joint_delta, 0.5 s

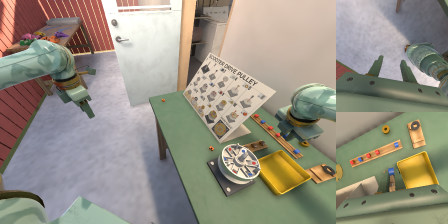R joints 99 44 -100 94 101 -104 -35, 565 -299 126, 24 -30 -93, -86 -51 -5, 14. L joints 68 90 -55 117 130 -116 -134, 369 450 181, 1 1 -100, -34 -94 -1, 48. Torso joints 323. Base. Camera 148 29 523, 67 25 -70, 35 -94 0

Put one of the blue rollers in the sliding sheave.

R600454495658733464801486 B500500500
